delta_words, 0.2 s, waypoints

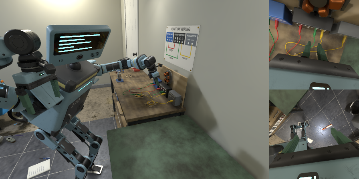R -332 243 416, 0 100 0, -20 0 -98, 110. L 185 436 1024, 34 94 9, 28 -1 -96, 22. Base. Camera 575, -1 43 90, 100 1 0

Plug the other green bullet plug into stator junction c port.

R right 0 L left 26 up 34 near 7 tipaway 0
